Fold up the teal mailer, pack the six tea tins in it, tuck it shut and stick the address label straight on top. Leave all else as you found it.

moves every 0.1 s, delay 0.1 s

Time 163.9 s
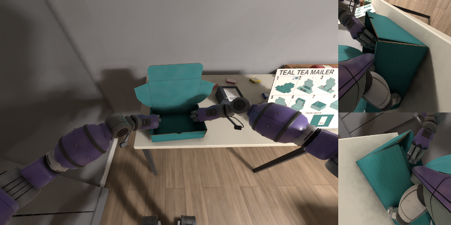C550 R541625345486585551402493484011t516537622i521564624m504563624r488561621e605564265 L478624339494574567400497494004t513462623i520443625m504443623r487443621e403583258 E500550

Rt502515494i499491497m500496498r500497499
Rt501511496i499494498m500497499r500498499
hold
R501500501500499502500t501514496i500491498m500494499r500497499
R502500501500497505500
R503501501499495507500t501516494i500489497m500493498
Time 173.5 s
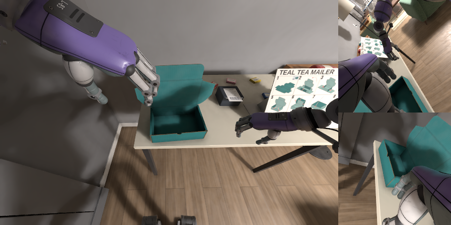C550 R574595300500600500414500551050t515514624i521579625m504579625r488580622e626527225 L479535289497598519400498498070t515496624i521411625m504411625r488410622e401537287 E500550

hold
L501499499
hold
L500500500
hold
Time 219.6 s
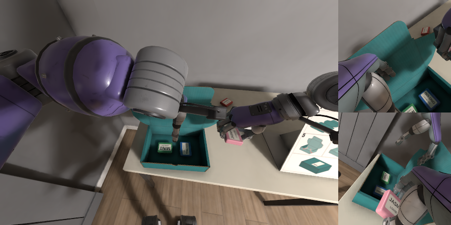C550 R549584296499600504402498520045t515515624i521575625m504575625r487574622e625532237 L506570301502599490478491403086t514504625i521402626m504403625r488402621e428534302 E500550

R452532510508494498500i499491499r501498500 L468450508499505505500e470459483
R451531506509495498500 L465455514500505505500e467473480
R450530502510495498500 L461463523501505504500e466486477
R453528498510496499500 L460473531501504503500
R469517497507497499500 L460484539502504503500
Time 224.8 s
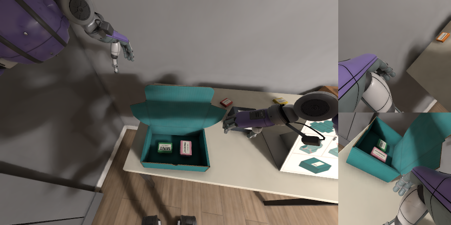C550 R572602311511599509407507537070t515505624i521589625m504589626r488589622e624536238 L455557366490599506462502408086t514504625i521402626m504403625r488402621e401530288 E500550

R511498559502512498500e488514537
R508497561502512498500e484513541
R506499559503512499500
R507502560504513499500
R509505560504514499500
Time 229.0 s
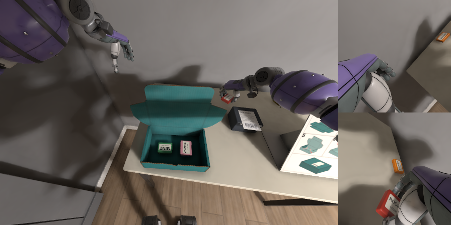C550 R584609368518598512436502576045t516516624i521576625m504576625r488575621e607550272 L455557366490599506462502408086t514504625i521402626m504403625r488402621e401530288 E500550

R484483443497487501500
R489490440496488501500
R492495437496488501500
R494500438497488501500
R494503437498488502500
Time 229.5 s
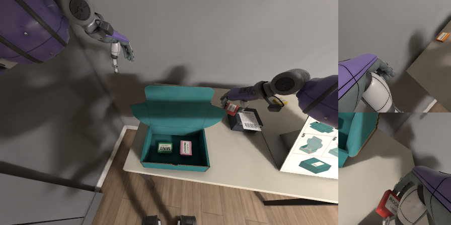C550 R574600337515598512419505559045t516516624i521576625m504576625r488575621e620543253 L455557366490599506462502408086t514504625i521402626m504403625r488402621e401530288 E500550

R489504438498488502500
R482504443498487502500t499518497
R468502453499486501500
R454500464500485502500
R445498481501486502500
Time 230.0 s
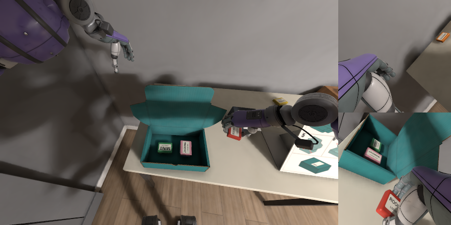C550 R565601307510599513408505539045t515516624i521576625m504576625r488575621e625535236 L455557366490599506462502408086t514504625i521402626m504403625r488402621e401530288 E500550

R440498492501487502500e490522536
R439500498502489501500
R439503498503489501500
R440508494504490501500
R444510491504490501500
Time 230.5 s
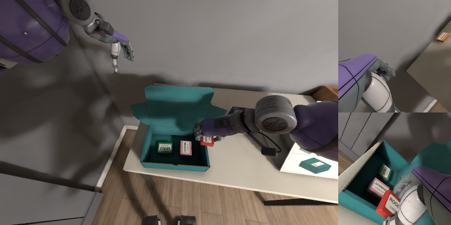C550 R534601302505598518402502518045t515516624i521576625m504576625r488575621e619546253 L455557366490599506462502408086t514504625i521402626m504403625r488402621e401530288 E500550

R464507493503494501500
R486503497
hold
R501500500500499501500
hold
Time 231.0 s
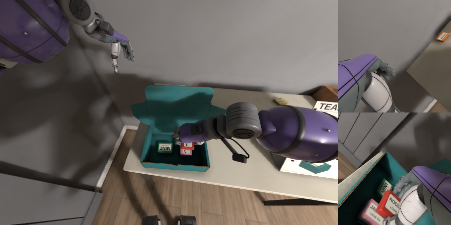C550 R518604300502597522400500509045t515516624i521576625m504576625r488575621e611556264 L455557366490599506462502408086t514504625i521402626m504403625r488402621e401530288 E500550

hold
R501519500
R501536500
R500534500e497512497
R500522500t499513498i500492499m500496499r500498500e498506499
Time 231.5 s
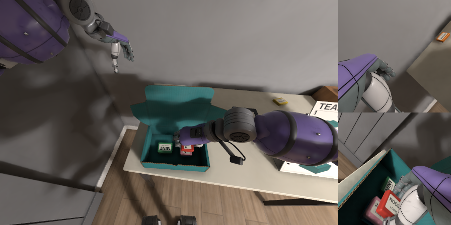C550 R519611300502597522400500508045t515516624i521576625m504576625r488575621e610558262 L455557366490599506462502408086t514504625i521402626m504403625r488402621e401530288 E500550

R500509500t500504500i500497500m500499500r500499500
Rt500499500i500501500m500501500r500501500
Rt500499500i500501500r500501500
Rt500499500i500502500m500502500r500502500
Rt500498500i500503500m500503500r500503500
Rt500495500i500506500m500506500r500508500
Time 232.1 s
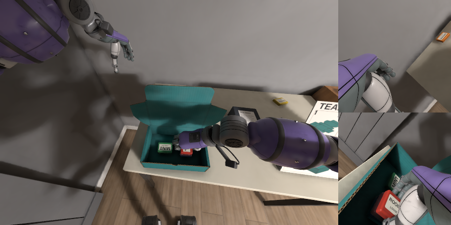C550 R519617300502597522400500508049t515514624i521578625m504578625r488577622e610560262 L455557366490599506462502408086t514504625i521402626m504403625r488402621e401530288 E500550

Rr500507500
Rt500497500
hold
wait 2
R500482500t500501500
R502464501500501500500
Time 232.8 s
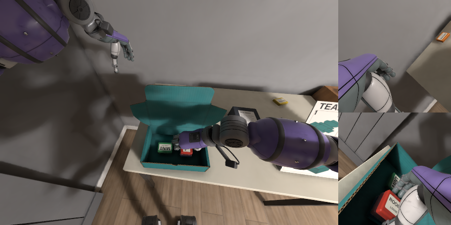C550 R519617300502597522400500508059t515509624i521583625m504584625r487584622e610560262 L455557366490599506462502408086t514504625i521402626m504403625r488402621e401530288 E500550

R514460504497503500500
R528464507494505501500
R540470507492507502500
R546473505491508502500
R549474501492510501500
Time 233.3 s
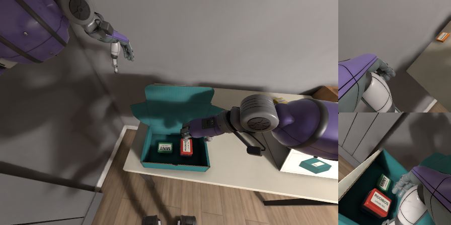C550 R529599302501599516401499515058t515510624i521583625m504584625r488584622e617548257 L455557366490599506462502408086t514504625i521402626m504403625r488402621e401530288 E500550

R549473499493510501500
R548473497494511501500
R548473498494511501500
R548474498495512500500
R548474498497512500500
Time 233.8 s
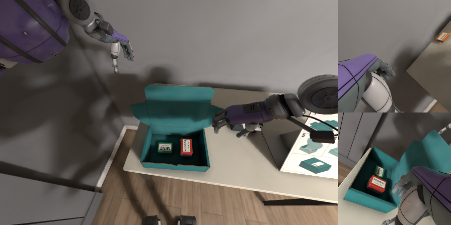C550 R554585301500600504406499533058t515510624i521583625m504584625r488584622e625533237 L455557366490599506462502408086t514504625i521402626m504403625r488402621e401530288 E500550

R549474498498513500500
R546475498498513500500
R528484498499508500500e499493482
R510494499
hold
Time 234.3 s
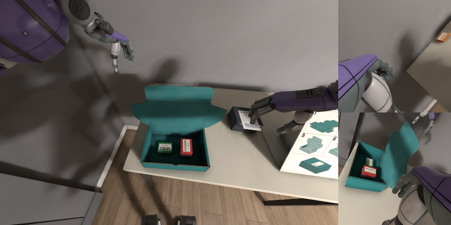C550 R576573299500600500414500551058t515510624i521583625m504584625r488584622e625524221 L455557366490599506462502408086t514504625i521402626m504403625r488402621e401530288 E500550

hold
hold
hold
B500498498
B501494492
B503489484
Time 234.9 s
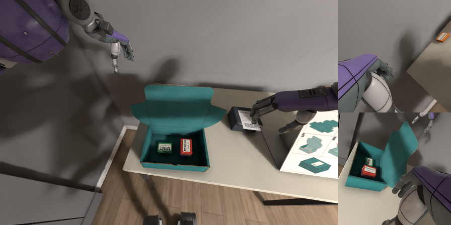C550 R577572299500600500414500552058t515510624i521583625m504584625r488584622e625524221 L455557366490599506462502408086t514504625i521403626m504403625r488402621e401530288 E500550

B504483476
B505476468
B506472461
B506468456
B506466453
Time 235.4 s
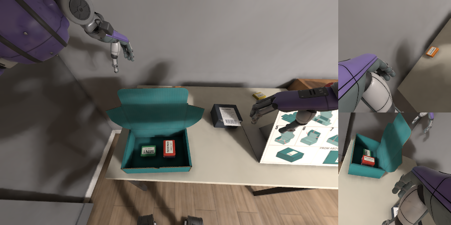C550 R576572299500600500414500551058t515510624i521583625m504584625r488584622e623524222 L455557366490599506462502408086t514504625i521402626m504403625r488402621e398530286 E500550

B507463450
B507463448
B507463449
B507464451
B506467455
